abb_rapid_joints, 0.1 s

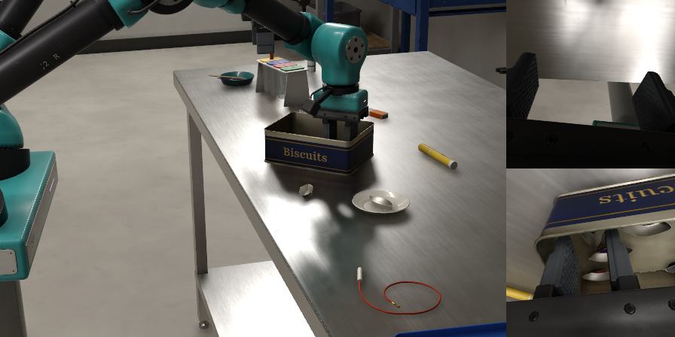R joints -19 58 73 -23 58 157, 744 -47 55, 1 -1 -100, -83 56 -1, 29. L joints -1 30 94 -24 59 13, 638 343 172, 0 0 -100, 0 -100 0, 94. Camera 425 -1591 589, 9 93 -35, 99 -10 -2
T_ROB_R: MoveAbsJ [-19.2,57.9,73.0,-23.2,57.9,157.3], vmax, fine, tool0;
T_ROB_R: g_MoveTo 29.0;
T_ROB_L: MoveAbsJ [-0.8,30.2,93.6,-23.5,58.7,13.5], vmax, fine, tool0;
T_ROB_L: g_MoveTo 94.0;

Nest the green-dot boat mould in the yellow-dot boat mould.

T_ROB_R: MoveAbsJ [-18.6,59.2,74.1,-23.7,55.3,157.8], vmax, fine, tool0;
